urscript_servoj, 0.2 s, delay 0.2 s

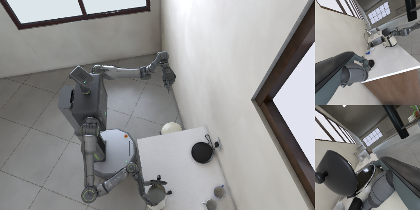R joints -11 63 128 -21 -90 157, 501 -696 183, 89 -37 -26, -34 -93 14, 114, tips 10 -15 145, 25 128 146, 4 123 149, -15 123 145, -33 119 124. L joints 63 21 95 75 -105 -9, 659 81 342, -2 -27 -96, -34 91 -25, 0, tips 39 -93 113, 34 -126 148, 6 -48 76, -12 -45 70, -26 -45 65. Torso joints 772. Camera 516 -1014 1760, 3 55 -84, 100 -9 -3
servoj([-0.1953, 1.0940, 2.2330, -0.3714, -1.5751, 2.7448]) # right
rq_move(0) # right
set_thumb([0.010, -0.015, 0.145]) # right
set_index([0.025, 0.128, 0.146]) # right
set_middle([0.004, 0.123, 0.149]) # right
set_ring([-0.015, 0.123, 0.145]) # right
set_little([-0.033, 0.119, 0.124]) # right
servoj([1.1039, 0.3694, 1.6622, 1.3119, -1.8348, -0.1602]) # left
rq_move(255) # left
set_thumb([0.039, -0.093, 0.113]) # left
set_index([0.034, -0.126, 0.148]) # left
set_middle([0.006, -0.048, 0.076]) # left
set_ring([-0.012, -0.045, 0.070]) # left
set_little([-0.026, -0.045, 0.065]) # left
set_torso([0.772])

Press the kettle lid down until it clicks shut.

servoj([-0.1160, 1.0164, 2.3072, -0.3533, -1.4789, 2.5900]) # right
rq_move(13) # right
set_thumb([0.024, 0.037, 0.150]) # right
set_index([0.024, 0.102, 0.152]) # right
set_middle([0.005, 0.105, 0.149]) # right
set_ring([-0.015, 0.115, 0.146]) # right
set_little([-0.033, 0.124, 0.122]) # right
servoj([1.1128, 0.3455, 1.6391, 1.2975, -1.8422, -0.1867]) # left
set_index([0.034, -0.132, 0.145]) # left
set_little([-0.026, -0.044, 0.065]) # left
